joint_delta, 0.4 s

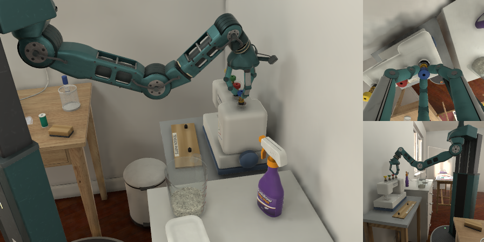R joints 48 60 72 24 -98 153, 506 -405 302, 0 0 -100, -99 17 0, 21, tips 0 -18 152, 17 10 152, -17 10 152. Torso joints 626. Base. Camera -475 -979 909, 64 55 -53, 62 -78 -5

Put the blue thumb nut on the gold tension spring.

R499499502495501507512t500491500i507504500m493504500 B500500500
